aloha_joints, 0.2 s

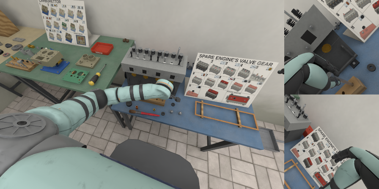R joints 77 102 -61 121 107 -68 51, 456 -328 1118, 0 0 -100, 98 21 0, 81, tips 13 -10 103, 18 89 104, 3 90 105. L joints 46 23 -55 99 45 -105 103, 484 36 836, 0 0 -100, -100 -5 0, 1, tips 12 -32 105, 20 -46 106, 5 -44 106. Torso joints 274. Base. Head 20 52. Camera 110 24 1389, 50 21 -84, 34 -94 -3
[0.804, 0.401, -0.968, 1.727, 0.780, -1.829, 1.804, 0.01, 0.012, -0.032, 0.105, 0.020, -0.046, 0.106, 0.005, -0.044, 0.106, 1.345, 1.775, -1.058, 2.114, 1.870, -1.178, 0.895, 1.00, 0.013, -0.010, 0.103, 0.018, 0.089, 0.104, 0.003, 0.090, 0.105, 0.274, 0.000, 0.000, 0.000, 0.346, 0.908]

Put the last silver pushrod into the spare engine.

[0.806, 0.400, -0.954, 1.744, 0.799, -1.859, 1.809, 0.00, 0.014, -0.040, 0.102, 0.019, -0.043, 0.104, 0.005, -0.042, 0.104, 1.345, 1.775, -1.057, 2.114, 1.870, -1.178, 0.894, 1.00, 0.013, -0.010, 0.103, 0.018, 0.089, 0.104, 0.003, 0.089, 0.105, 0.274, 0.000, 0.000, 0.000, 0.346, 0.908]
